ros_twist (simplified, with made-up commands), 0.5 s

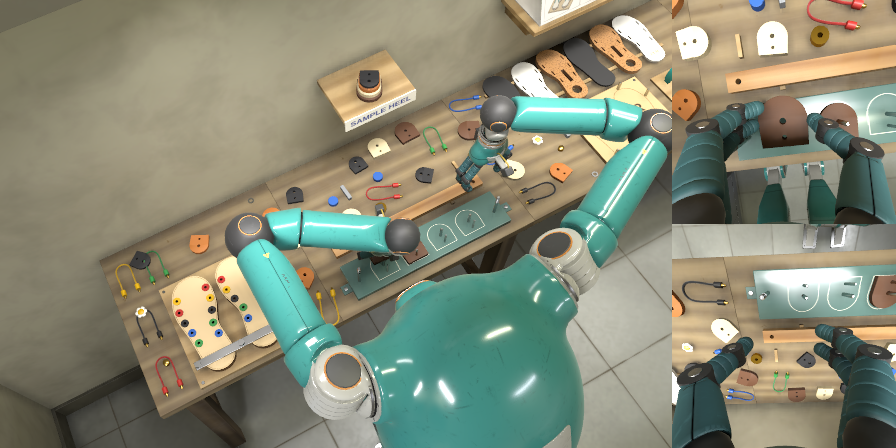R 380 -299 151, 0 0 -100, -2 100 0, 68, tips 0 -43 145, 12 42 147, -12 42 147. L 365 -18 85, 40 -1 -92, -19 -98 -7, 50, tips 0 34 145, 12 -30 146, -12 -35 146. Base. Camera -219 316 1475, 44 -17 -88, -47 -88 -6

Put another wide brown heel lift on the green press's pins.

right_twist: {linear: {x: 0.000, y: 0.000, z: 0.000}, angular: {x: 0.00, y: 0.00, z: 0.00}}
right_gripper: {position: 0.068}
right_thumb: {thumb_x: 0.000, thumb_y: 0.000, thumb_z: 0.000}
right_index: {index_x: 0.000, index_y: 0.000, index_z: 0.000}
right_middle: {middle_x: 0.000, middle_y: 0.000, middle_z: 0.000}
left_twist: {linear: {x: -0.027, y: -0.001, z: -0.014}, angular: {x: 0.01, y: 0.00, z: 0.04}}
left_gripper: {position: 0.035}
left_thumb: {thumb_x: 0.000, thumb_y: 0.000, thumb_z: 0.000}
left_index: {index_x: 0.000, index_y: 0.000, index_z: 0.000}
left_middle: {middle_x: 0.000, middle_y: 0.000, middle_z: 0.000}
cmd_vel: {linear: {x: 0.000, y: 0.000}, angular: {z: 0.000}}
